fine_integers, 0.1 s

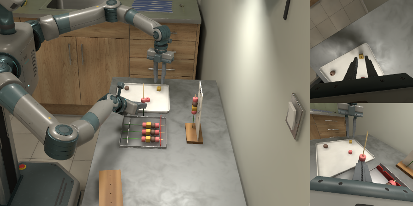R 638 -25 60, 54 72 -44, 80 -60 0, 2. L 711 225 63, 0 0 -100, 94 -35 0, 28. Base. Camera 695 -1573 1005, 0 86 -51, 100 2 3
63848,-2546,6018,-20819,-10399,-13013,161,71056,22536,6283,-25807,-17885,33,2761,0,0,0

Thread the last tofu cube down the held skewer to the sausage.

63869,-2494,5895,-20828,-10395,-12988,0,71025,22577,3361,-25489,-18322,51,2761,5,8,3
